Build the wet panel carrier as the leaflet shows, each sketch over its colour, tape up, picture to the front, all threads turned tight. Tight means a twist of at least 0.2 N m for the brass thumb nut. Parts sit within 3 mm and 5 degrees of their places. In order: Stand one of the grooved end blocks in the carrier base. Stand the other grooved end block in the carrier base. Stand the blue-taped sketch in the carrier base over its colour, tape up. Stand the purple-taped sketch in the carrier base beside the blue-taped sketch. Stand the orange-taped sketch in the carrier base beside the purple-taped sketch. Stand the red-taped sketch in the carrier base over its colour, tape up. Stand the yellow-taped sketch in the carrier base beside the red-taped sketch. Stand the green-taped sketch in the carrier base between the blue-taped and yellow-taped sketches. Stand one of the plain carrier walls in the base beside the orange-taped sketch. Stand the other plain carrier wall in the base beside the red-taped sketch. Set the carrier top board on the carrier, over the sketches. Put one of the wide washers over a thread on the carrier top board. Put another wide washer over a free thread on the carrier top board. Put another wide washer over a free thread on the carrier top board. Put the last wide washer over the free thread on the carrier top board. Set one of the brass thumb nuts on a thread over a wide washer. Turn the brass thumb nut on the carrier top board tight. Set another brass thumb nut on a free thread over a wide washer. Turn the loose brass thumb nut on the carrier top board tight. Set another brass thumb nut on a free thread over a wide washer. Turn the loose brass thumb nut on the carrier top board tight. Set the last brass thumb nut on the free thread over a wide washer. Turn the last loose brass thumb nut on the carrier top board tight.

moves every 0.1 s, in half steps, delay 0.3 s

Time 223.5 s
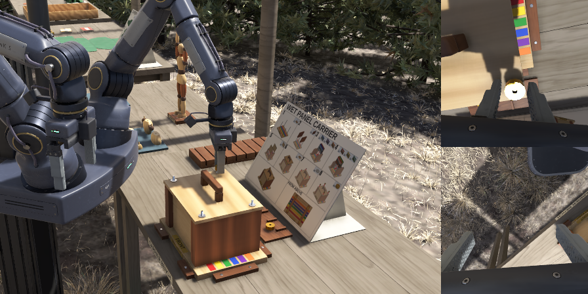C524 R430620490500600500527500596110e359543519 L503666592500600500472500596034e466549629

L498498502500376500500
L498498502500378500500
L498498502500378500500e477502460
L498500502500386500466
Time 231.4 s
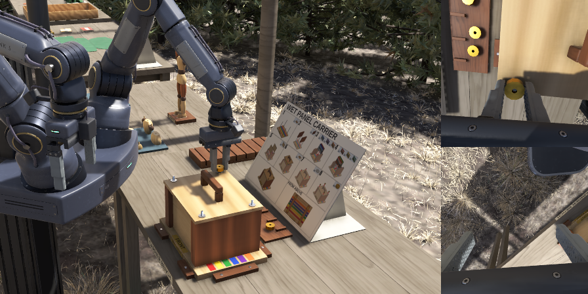C524 R430620490500600500527500596110e360543519 L503666592500600500406500466024e456548610

L498500502500616500500
L498500502500616500500
L498500502500618502500
L498500502500618502500
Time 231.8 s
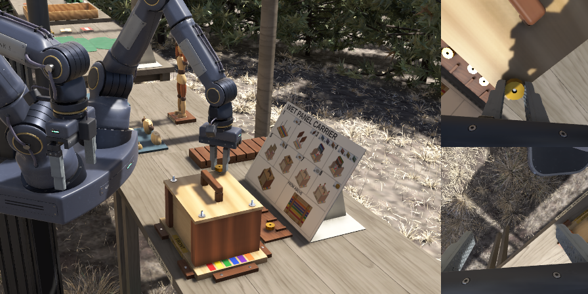C524 R430620490500600500527500596110e360543519 L503666592500600501407500538024e461548620

L498500502500616502500
L496500502500618500500
L496500502500618500500
L496500502500618502500
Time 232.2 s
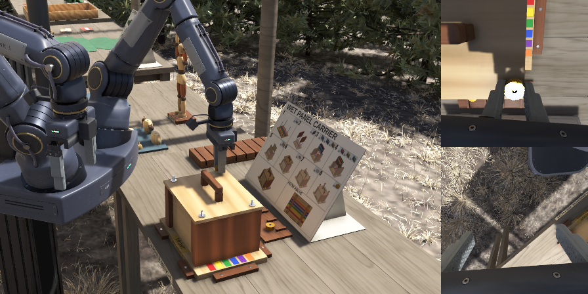C524 R430620490500600500527500596110e360543519 L503666592501600500477500597024e466549628

L496500502500618502500
L496500502500616500500
L498500502500614500500
L498500502500618500500
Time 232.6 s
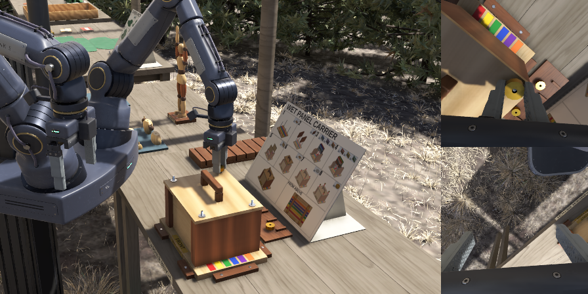C524 R430620490500600500527500596110e359543519 L503666592500600500558500582024e470551635

L498500502500616500500
L498500502500616500500
L498500502500618500500
L498500502500618500500
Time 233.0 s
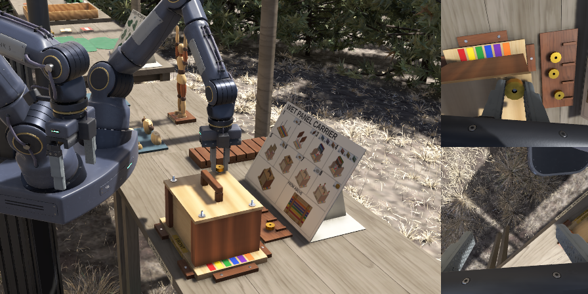C524 R430620490500600500527500596110e359543519 L503666592500600500598500522024e474554642

L498500502500620500500
L498500502500618500500
L498500502500616500500e522528527
L498500502500618500500
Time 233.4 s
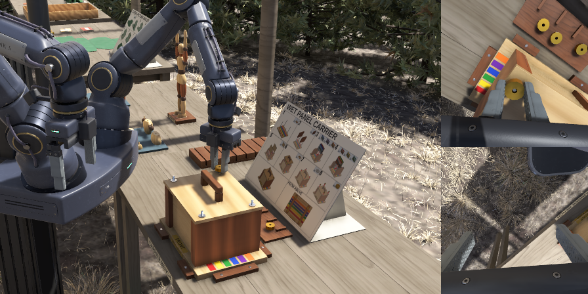C524 R430620490500600500527500596110e359543519 L503666592500600500574500433024e478558647

L498500502500608500500
L498500502500570500500
L498500502500528500500
hold
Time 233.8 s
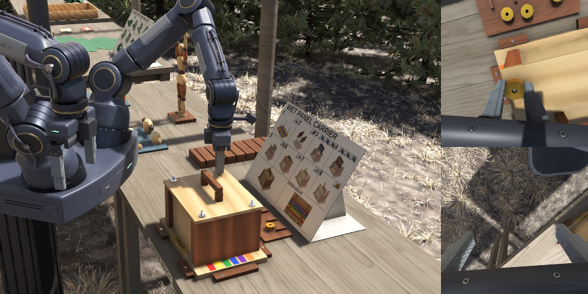C524 R430620490500600500527500596110e359543519 L503667592500600500500500400024e482563653

hold
L498500502500490500510
L498500502500474500500
L498500502500436500500
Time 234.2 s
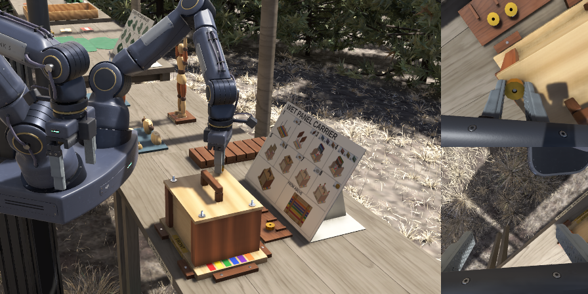C524 R430620490500600500527500596110e359543519 L503667592500600500479500402024e483564655

L498500502500400500500
L498498500500384500500
L498498500500378500500
L500498500500376500500
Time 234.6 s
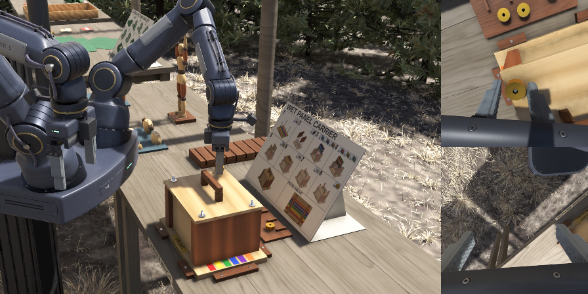C524 R430620490500600500527500596110e359543519 L503667592500600500511500401034e482563653

L500498500500376500500
L498498502500378500500
L498498502500378500500
L498498502500376500500e484484473
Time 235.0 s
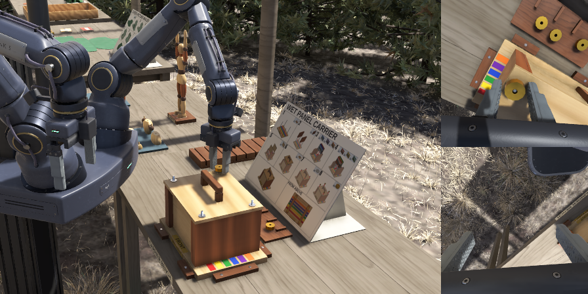C524 R430620490500600500527500596110e359543519 L503667592500600500584500445034e479558648

L498500500500376500500
L498500502500376500500
L498498502500378500500
L498498502500378500500
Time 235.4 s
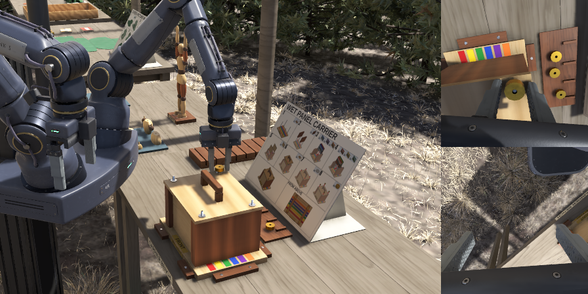C524 R430620490500600500527500596110e359543519 L503667592500600499595500530034e475554642

L498498500500378500500
L498500500500378500500
L500500502500376500500
L498500502500378500500
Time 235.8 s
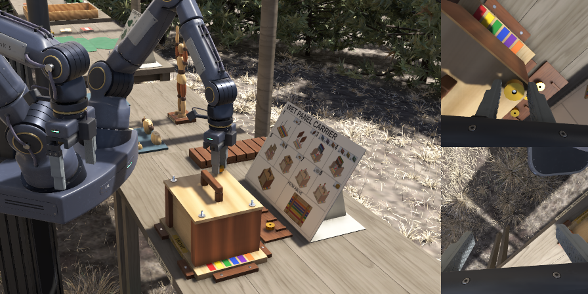C524 R430620490500600500527500596110e360543519 L503667592500600500537500593034e470551635

L498498502500376500500
L498498502500378500500
L500498502500378500500
L498500502500380500500e479500463
